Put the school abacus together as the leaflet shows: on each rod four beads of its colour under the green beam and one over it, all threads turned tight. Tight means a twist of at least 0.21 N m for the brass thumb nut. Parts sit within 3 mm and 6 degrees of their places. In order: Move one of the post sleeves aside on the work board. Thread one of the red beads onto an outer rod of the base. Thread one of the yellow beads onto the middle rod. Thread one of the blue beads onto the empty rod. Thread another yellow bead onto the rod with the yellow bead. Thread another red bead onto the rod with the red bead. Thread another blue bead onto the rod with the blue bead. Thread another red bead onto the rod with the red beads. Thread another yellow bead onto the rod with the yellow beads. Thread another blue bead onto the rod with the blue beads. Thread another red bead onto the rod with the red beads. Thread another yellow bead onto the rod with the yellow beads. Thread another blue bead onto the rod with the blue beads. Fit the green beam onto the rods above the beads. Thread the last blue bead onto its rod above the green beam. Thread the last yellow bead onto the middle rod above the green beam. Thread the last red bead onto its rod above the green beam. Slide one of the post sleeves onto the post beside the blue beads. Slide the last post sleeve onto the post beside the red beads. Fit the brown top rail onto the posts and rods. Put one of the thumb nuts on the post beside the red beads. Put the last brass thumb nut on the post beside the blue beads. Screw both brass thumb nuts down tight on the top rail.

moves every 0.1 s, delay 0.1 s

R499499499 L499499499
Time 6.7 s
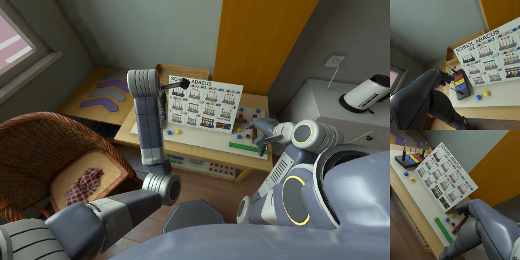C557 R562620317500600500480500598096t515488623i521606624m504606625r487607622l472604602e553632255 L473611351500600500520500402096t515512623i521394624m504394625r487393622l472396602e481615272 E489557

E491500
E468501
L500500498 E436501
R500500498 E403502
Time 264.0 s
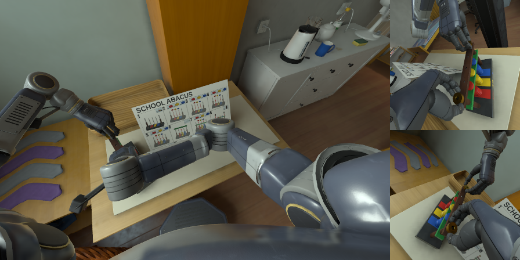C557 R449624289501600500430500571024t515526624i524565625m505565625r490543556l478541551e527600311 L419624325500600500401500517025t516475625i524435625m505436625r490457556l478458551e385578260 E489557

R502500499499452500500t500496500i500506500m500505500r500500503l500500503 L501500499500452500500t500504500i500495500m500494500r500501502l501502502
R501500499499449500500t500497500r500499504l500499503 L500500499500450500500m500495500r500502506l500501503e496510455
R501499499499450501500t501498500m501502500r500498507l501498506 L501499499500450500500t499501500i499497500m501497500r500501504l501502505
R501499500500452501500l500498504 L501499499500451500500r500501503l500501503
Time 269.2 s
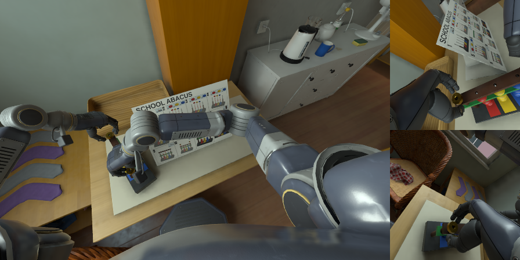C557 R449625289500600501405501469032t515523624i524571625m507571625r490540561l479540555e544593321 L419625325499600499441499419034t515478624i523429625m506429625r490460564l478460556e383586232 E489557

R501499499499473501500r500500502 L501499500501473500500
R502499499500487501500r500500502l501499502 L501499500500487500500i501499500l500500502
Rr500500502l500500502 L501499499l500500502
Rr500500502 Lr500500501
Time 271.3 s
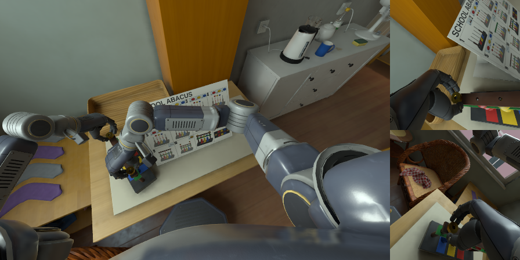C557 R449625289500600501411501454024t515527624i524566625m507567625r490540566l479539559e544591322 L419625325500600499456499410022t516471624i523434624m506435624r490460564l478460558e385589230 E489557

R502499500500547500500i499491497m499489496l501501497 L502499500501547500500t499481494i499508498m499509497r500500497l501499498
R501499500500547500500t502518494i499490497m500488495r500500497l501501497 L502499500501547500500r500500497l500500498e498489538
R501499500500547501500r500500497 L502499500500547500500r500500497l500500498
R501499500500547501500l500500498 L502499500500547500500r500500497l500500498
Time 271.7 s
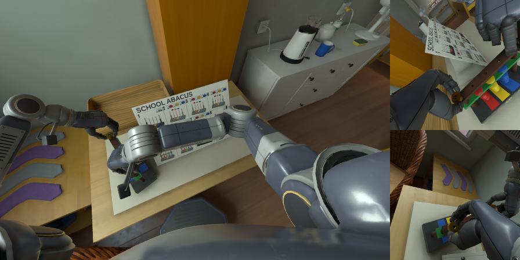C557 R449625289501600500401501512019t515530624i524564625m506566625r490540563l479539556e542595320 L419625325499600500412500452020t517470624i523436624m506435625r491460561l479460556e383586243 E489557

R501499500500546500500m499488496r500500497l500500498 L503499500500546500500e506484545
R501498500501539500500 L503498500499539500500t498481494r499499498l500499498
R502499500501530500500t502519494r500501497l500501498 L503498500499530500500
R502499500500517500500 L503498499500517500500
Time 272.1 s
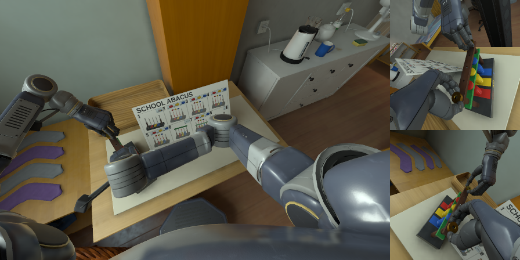C557 R449625289500600499431501572019t515530624i524563625m506565625r490540559l479540553e527598312 L419625325500600501402500518020t517470624i523436624m505436624r491460558l479460553e386580260 E489557

R502498500500506500500 Lm501508497r500499499l500499499
Rm500490496r500501499l500501499
L504499499500501501500
Lt497481494r500498499
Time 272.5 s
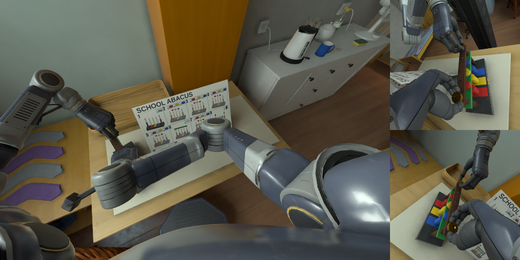C557 R449625289500600500448500585019t515529624i524563625m506564625r490541557l478541552e524599310 L419625325500600501407500538020t517470624i524436624m506436625r490459557l478458552e387579264 E489557

Rt501515496i498494498m500493497r500501499 L503498499500499500500t498486496i499505499m500506498r500499499
R502498500500495500500t500505499i499498499m500497499r499500500e503496505 L503498499499495500500t499495499i500502500m500502500r499500500
R502498499500489500500t500499500i500501500m500501500r500499500e508496508 L503498499499490500500t500501500i500499500m500499500r500501501
R502498499500480500500t500498500i500502500m500502500 L503498499500480500500t500502500i500498500m500498500e495505484
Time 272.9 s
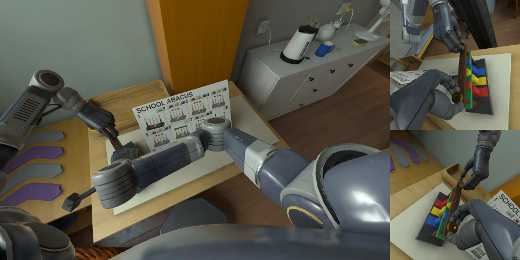C557 R449625289500600500446500584020t515529624i524564625m506564625r490542556l478542551e524598311 L419625325500600500407500536021t517471624i524435625m506435625r490458556l478458551e387579263 E489557

R502498499500470500500t499497500i500503500m500503500 L503498499500470501500t500502500i500496500m500497500
R502499499500460500500t499496500i500504500m500504500e535496517 L502499499500460501500t500502500i500496500m500496500e493511464
R502500499500452500500t499496500i500505500m500505500r500499502l500500503 L501499499500452500500i500499500
R501499499500449501500r500499506l500499504 L500499498500450500500e498515455
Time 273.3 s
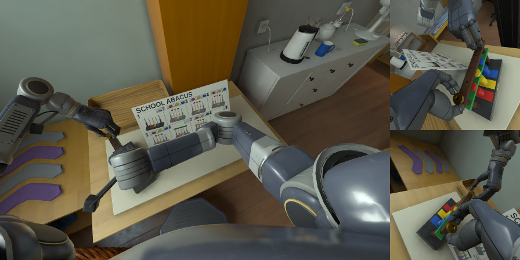C557 R449625289501600500416501553027t515525624i524568625m506568625r490541557l478542551e534596316 L419624325499600500400499494029t516475625i524432625m507432625r490458557l478458551e384582252 E489557

R501499499499450501500r500500505l501498506 L501499499500450500500e499509458
R501499499499451500500r500500503l500499503 L501500499500451500500t500501500i500499500m500499500r500501502l500501501
R501499499499452500500r500500502 L501500499501453500500t499502500i500498500m500498500r500502503l500500503
R500499500499458501500r500500502l500500502 L502499499501458500500i500497500r500501506l500502505e510519483
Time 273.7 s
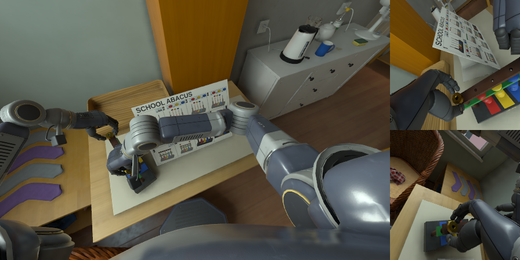C557 R449624289501600501402501481034t515523624i524571625m506571625r490540562l479540557e544592322 L419625325499600499432499427030t517476624i524432625m507430625r490459557l478459552e383587234 E489557

R500499500499465501500 L502498499500464499500t499501500r500500504l500501503
R501499499499477501500r500500502 L501498500500477500500i500499501r500501503l501502504
R501499499500490501500r500500502 L500499500500491500500r500500502
Rl500499501 L501500499500498500500r500500502l501501503
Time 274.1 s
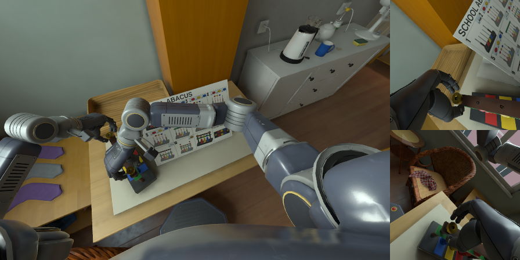C557 R449624289500600500424500435034t515522624i524571625m506571625r490540564l478540558e541589322 L419624325500600500477500403034t516477624i524429625m507429625r490460563l478460556e386593229 E489557

Lr500500502
Rt500501500i499499500m500498500 Lt499498500i500503500m500501500r500500502
R501500499500501500500t500510500i499491500m500490500 L501500499500501500500t499493500i500506500m500510500
R501501499500502500500t500503500i500499500m500498500l501500500 L501500499500502500500t500495500i500506500
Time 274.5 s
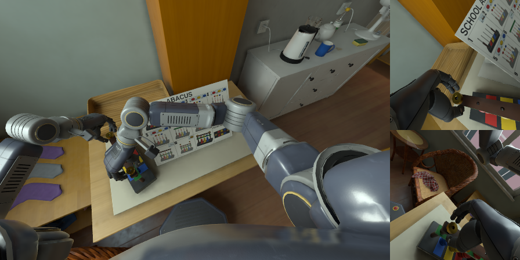C557 R449624289500600500425500434033t515523624i524571625m506571625r490540566l478539559e541589322 L419624325500600500479500402033t515477624i524430626m507429625r490460565l479461559e386593229 E489557

R502501499500506500500i500500501m500499500 L501500499500506500500t500495500i500506500m500505500
R502501499500511500500t500499500i500496500m500499500 L502500499500511501500t500499499i500502499
R502500499500523500500i500495500m500499500 L502501499500523501500t500490497i499505498m499505497r500499499l500499499
R501500499500537500500i500493500e511502501 L501500499500536500500t501484496i499507498m499508497r500500497l500500497
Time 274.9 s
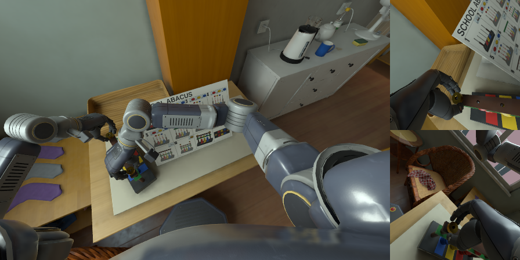C557 R449625289500600500419500441026t515526624i524568626m506567626r490540566l479539559e542590322 L419625325500600500470500405022t515473625i524436626m507435626r490460566l479461559e386592229 E489557

R501500500500544500500t501507499i499496499m500496499 L500499499500544500500t501485496l501500497
R501499500500546500500t501515496i499494497m500492497r500500497l500500498 L501499500500547500500t500484495i499507498m500509497r500500497l501500497
R501499501501547500500t502521493i498491496m499489495 L501500500500547500500t500482494i498509497m500510496r500500497l501499497
R501499501501547500500t502518494r500500497l501500497 L501499500500547500500t500481494m500510496r500500497
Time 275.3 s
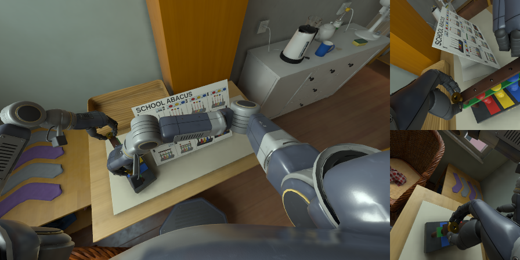C557 R449625289500600500400500498020t515530624i524564625m507567626r490540565l479539559e544592322 L419625325500600500420499440020t516471624i524437625m506436625r490460563l479461556e384588238 E489557

R501498501500547500500t501518494i498489497m499488496r500500497 L501499500500547500500r500500497l500500498e501484543
R501498501500547501500t500517495l501501498 L502499500500546500500t499481494i499509497r500500497l500500498
R502498501501542501500t499511497i499492498m500492498r500500497l500500498e464502484 L502499500501541500500
R502498501501534500500i499493498l500500498 L502499500501534500500
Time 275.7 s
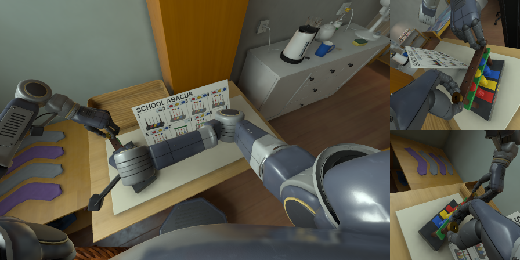C557 R449625289500600499422501563019t516530624i524563625m505565625r491540561l480539556e532596316 L419625325500600500400500506019t516471624i523437625m506436625r491460559l479460553e385583256 E489557

R502498500501521500500t500513496r499500497l500500498 L502499500500521501500r499499499l500499499
R503499500500508500500t500516495i498493498m500491497l500501498
R503499500500502500500t500514496i499494498m500492497r500501498l500501498 L502499500500502501500
Rt501516495i499492498m500491496 Lt498481494r500499499l500499499
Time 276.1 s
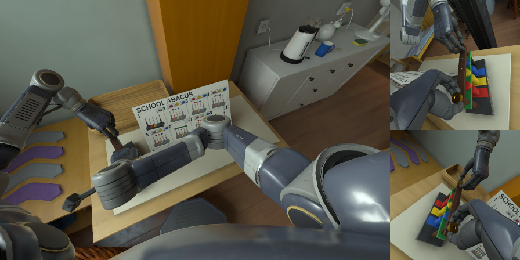C557 R449625289500600500447500585019t515529624i524563625m506565626r490540559l479540553e524597311 L419625325501600500407501538019t516471624i524437625m506436625r490460558l479460552e387580264 E489557

Rt501518494i499491497m500490496r500501499l500501499 Lt498483495i499507498
Lm500509497
R502498500500496500500t500508498i499496499m500496499 L502499499500496501500t499492498i500503499m500504498e498497498
R502498500500491500500t500499500i500501500m500501500l500499500 L502498499500492501500t501500500i500499500m500499500r500501501l500501501
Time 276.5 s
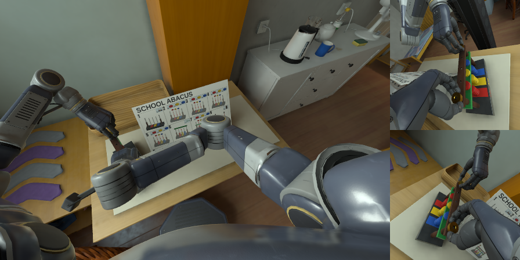C557 R449625289500600500448500586019t515530624i525563625m506565626r490541557l478541552e523597311 L419625325501600500408500539019t516471624i524437625m506436625r490459557l478458551e387580265 E489557

R502498500500482500500t500498500i500502500m500502500 L502498500500483500500t500502500i500498500m500498500
R502498500500473499500t499497500i500503500m500503500e523495515 L502499500500473500500t500503500i499497500m500497500
R502499499500462500500t499497500i500504500m500504500 L502499499500463501500t500503500i500496500m500496500
R502500498500452500500t499496500i499506500m500505500r500500502l500500502e540493518 L501499498500454501500t500504500i500494500m500495500r500500502l500500502e494514457
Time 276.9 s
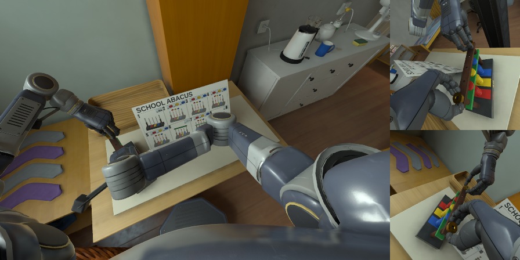C557 R449624289501600500429500571025t516526624i525565625m506567626r490541557l478540552e529596315 L419624325500600500401500514025t516474624i524435625m506434625r490460557l478459552e385581258 E489557

R502500498500449500500m500503500r500499506l501499503 L501499498501450500500t500504500r500499504l501502503
R501499498499449500500 L501499498501450500500t499502500r500500504l501501505e500513457
R501499499499450501500l501499505 L501499499500452500500t499500500r500501503
R501498500499452502500r500500502 L501500499500453499500r500501503l500500503
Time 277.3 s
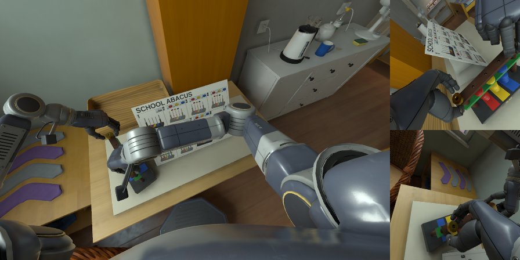C557 R449625289502600501400502506033t515523624i524571625m506572626r490540562l479539554e543592321 L419624325499600500416499445035t516479624i524429625m506429625r490460561l479461555e384588239 E489557

R501498500499456501500r500500502 L501499500500456499500e503505478
R500498499499462501500r500500502l500500502 L502499499500463500500r500500502l500500502
R500498499499472501500r500500502 L501499499500472500500r500500502
R501499499499485501500 L501499499500485500500
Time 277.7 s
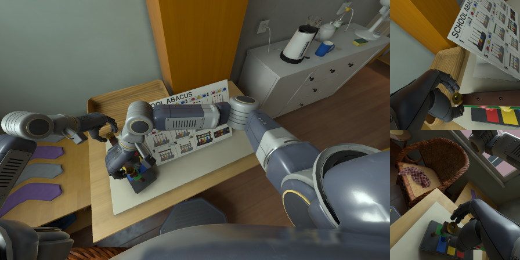C557 R449625289501600501417501444034t515522624i524571625m506572626r490540564l479539559e542588323 L419625325500600500466500406034t515478624i524429625m506429625r490461564l478461558e385590229 E489557

Lr500499501
hold
hold
R501500499501502500500t500507500i500493500m500494499 L501500500500501500500t500493500i500506500m500507500
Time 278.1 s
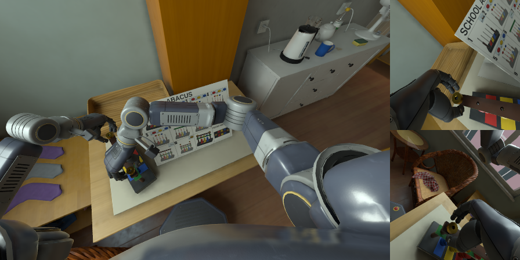C557 R449624289500600500425500433034t515522624i524571625m506572626r490540566l479539559e541588323 L419624325500600500479500402034t515478624i524429625m506429625r490460566l479461559e385591229 E489557

R501501499501503500500t500510500i500489500 L501500500500503500500t500498500i500501500m500501500
R501501500500507500500t500505500i500495500m500494500 L501500499500507500500t501491498i499504499m500504498r500500499l500500499
R501500500500513500500t500499500i500497500m500495500 L501500499500514500500t500500499i500505500m500506500r500500501l501500500
R502500500500526500500i500500499m500498500 L501500499500526500500t500501500i500504500m500504500r500500501
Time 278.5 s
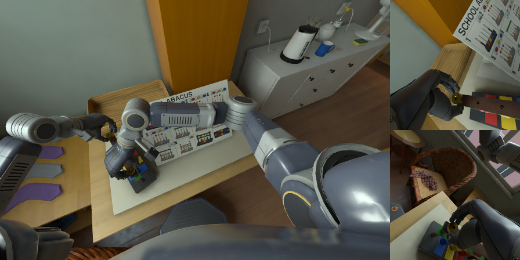C557 R449625289500600500422500438022t515528625i524565626m506566625r490540566l479539559e542588323 L419625325500600500473500404027t515474624i524432625m506432625r490460566l479461559e385591229 E489557

R502501500500538500500t501509498i499494499m500498499e512502501 L501500500500538500500i500503501m500499501l500500501
R502500500500544500500t501517496i498490498m500494497r500500497l500500498 L501500499500543500500t500499500i500501500m500501499
R501500500500545500500t502522493i498487496m500490495l501500497 L501499499501545500500t500491498i499504499m500506498r500500498l500500499
R501500500501545500500m500489495r500500497 L501499499501546500500t501483495i499508497m500510496r500500497l500500497e497489535
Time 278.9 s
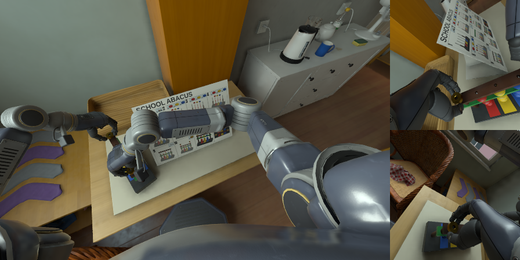C557 R449625289500600500401500483021t515529624i524565626m506566626r490540565l479539559e545590323 L419625325500600499430499429025t515475624i524436626m506434625r490460566l479461560e384588235 E489557

R501499500501546500500r500500497l501501497 L501499500500546500500t501482495i499509497m500509497l501500497
R501499500501547500500r500500497 L501499500500546500500t500487497i499507498m500507498r500500497l501500497
R501499501500547501500r500500497l500500498e462505484 L502499500501546500500r500500497e506483544
R502499501500541501500m499490496r500500497l500500498 L502498499501540500500l500500498
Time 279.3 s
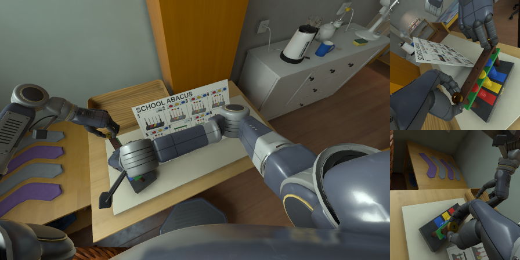C557 R449625289501600500409501542019t515530624i525564625m507566625r490540561l479539555e535594318 L419625325500600500402500482020t516472624i524437625m506437625r491460564l479461557e384583252 E489557

R502499501501533500500 L502498499500532501500t499485496i499508498r500500497l500500498
R502499500501520499500 L502499500500520501500t499482495i499509497m500508497l500500498
Rr499501498l500501498 Lt499480494i499510497m499509496r499500497l500499498
R503498501500501500500 Lt499481494l500499498
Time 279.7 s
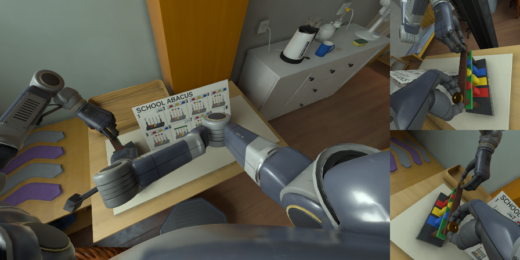C557 R449625289500600500445500584019t515530624i525563625m506565625r491540558l479540553e524595312 L419625325500600500407500536020t517472624i524437625m506437625r491460560l479461554e387579264 E489557

Lr500499498
R502499500r500502499l500501499 Lt499484495i498508497m500508497l500499499
R502499500t502517495i498490497m499492497r500501500 Lt499489497i499505498m501505498r500499499
R502498500500496500500t501507498i499496499m500497499 L502498499500497500500t499496499i500502499m500502499
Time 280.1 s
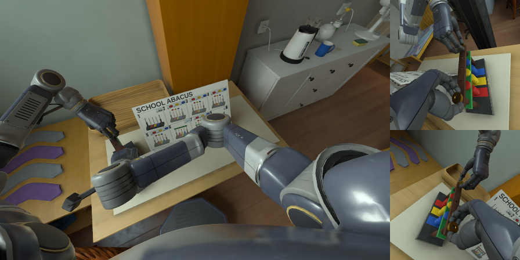C557 R449625289500600500448500585019t515530624i525563625m506565625r490542556l478541551e523596312 L419625325500600500408500538020t516472624i524437625m506437625r490459557l478459552e387578264 E489557

R502498501500491500500t500499500i500501500m500501500r500499500l500499501 L502497499500492500500t500501500i501500500m499500500r500501501l500501501
R502498501500482500500t500498500i500502500m500502500r500499500e515494512 L502498499500482500500t500501500i500499500m499498500r500501501
R502498500500472500500t499498500i500503500m500503500 L501498500500472500500t500502500i500497500m500497500e493507475
R502498499500461500500t499497500i500504500m500505500 L501499499500462500500t500502500i499496500m500496500
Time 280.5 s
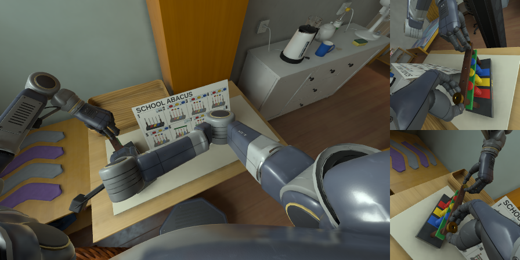C557 R449625289500600500437500577024t516527624i525565626m506566625r490541556l478540552e527595314 L419625325500600500403500525024t516475624i525436625m505436625r490460558l478460552e386580261 E489557

R502499498500452500500t499496500i500505500r500500503l501500502 L501499498500453500500t500504500i500494500m500494500r500500502l501500502e495515457
R501500499500449500500i499504500r500499504l501500503 L501499499500450500500t499503500i499495500m501495500l501502503
R501499499500450500500t500498500r500500507l500499503 L501499499500452500500t499501500r500499505l501501505e499510459
R501499499499452501500r500500505l500499505 L501500499500454500500r500500504
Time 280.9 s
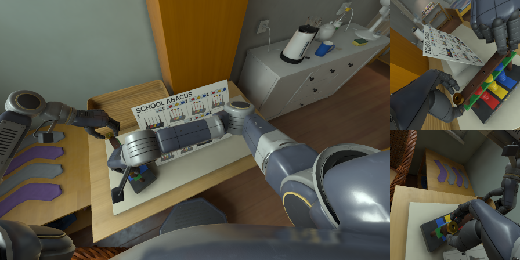C557 R449625289501600501401501513033t515523624i524571626m506571625r490540560l478540554e541592321 L419625325500600500412500452034t516478624i524430625m506430625r490460560l479461555e383586243 E489557

R501499500499454501500r500500504e508486508 L501499499500454500500r500501503
R501498500499457501500r500500502l501500504e498485506 L502499499500457500500r500500502l500500502e508514480
R501498499499462501500r500500502 L502499499500463500500r500500502
R500498499499471501500 L501499500501471500500
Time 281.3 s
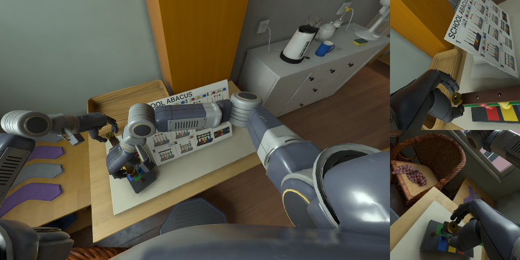C557 R449625289501600501414501449033t515523624i524571626m506571625r490540565l479539559e544586325 L419625325500600500460500408034t515478624i523429625m506429625r490460564l479461559e385590230 E489557

R501499499499485501500 L500499500501485500500r500500501l500500501
R501499499 L501499499
hold
hold
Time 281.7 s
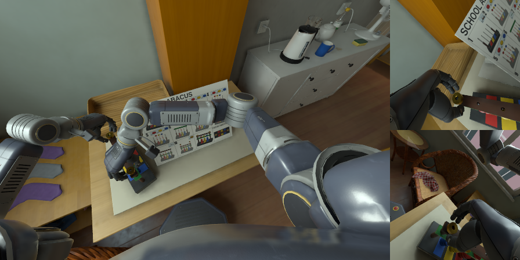C557 R449625289500600500425500433033t515523624i524571626m506571625r490540566l479539560e541586324 L419625325500600500478500402034t515478624i523429625m506429625r490460566l479461560e386592229 E489557

R501500500500502500500t500505500i500494500m500494500 L501500499499501500500t500494500i500505500m500506500
R501501500500503500500m500490500 L501501499499503500500t500497500i500503500m500502500
R501501499500507500500t500505500i500494500m500495500 L501500499500507500500t500494499m500503499l500500499
R502500499500513500500t500505500i500494500m500501500e507497503 L501500499500513500500t500498500i500502500m500503500l501500500
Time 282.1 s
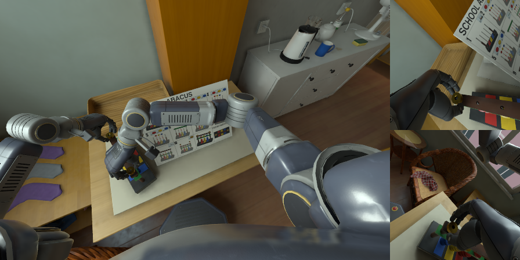C557 R449625289500600500424500435025t515526624i524567626m506566625r490540566l479539560e542586324 L419625325500600499476500403027t515474624i523432625m506433625r490460566l479461560e386592229 E489557

R502500500501526500500t500500499i500497500m500499500e511498503 L501500499500526501500t500497500i500504500m500504500
R502500500501538500500t501507498i499496498m500494498r500500499l500500499e509513496 L501500499500538500500t499502500
R501500500500543500500t502513496i498493497m500490497r500500497l500500497 L501499500500543500500i500504500m500498500
R501500500500545500500t502515496i498491497m500489496 L501499500501545500500t500496500i500501500m500502500
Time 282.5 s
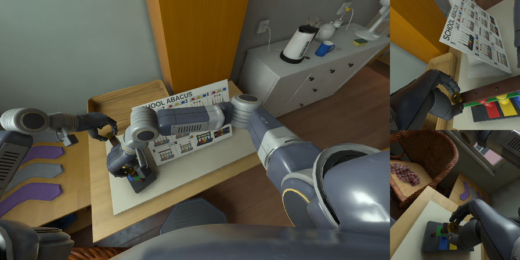C557 R449625289500600501406500467022t515528624i524565626m506566626r490540566l479539560e545587324 L419625325500600499443499418023t516473624i524435625m506435625r491460566l479461560e384589232 E489557

R501500500500546500500t502517495i498490497m499489496r500500497l501500497 L501499499501546500500t501487497i499504498m500506498r500499498l500500498
R501499500500547500500t502518494i498489496m499489495r500500497l501501498 L501499499500546500500t502480494i499507497m500510496r500500497l500500497
R501499500500547500500i498489497l501501498 L502499499500546500500t500482494i499509497
R502499500501546500500m500490496r500500497l500500498e462501486 L502499500500546500500t499486496i499506498m500507497r499500497l501500497e505482544
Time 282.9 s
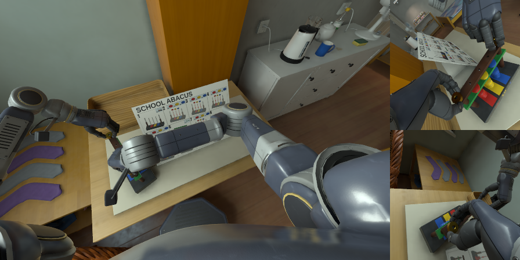C557 R449625289501600500409501542019t516530624i524564625m506564625r490540561l479540556e539592320 L419625325500600500402500481020t517471624i523436624m506435625r491460563l479461557e384586247 E489557

R502499500501541500500t500514496i499492498m500493497l500500498e464496487 L502499500500541500500t499485495i499507498m499508497r499500497
R502499500501533500500t500512497i499493498m500493498r500501497l500500498 L502499499500532500500t499482494i499508498l501499498
R502499500501520500500l500501498 L503498499501519501500t499481494m500509497r500499497l500500498
Rr500501498l500501498 L503498500501508501500l500500498
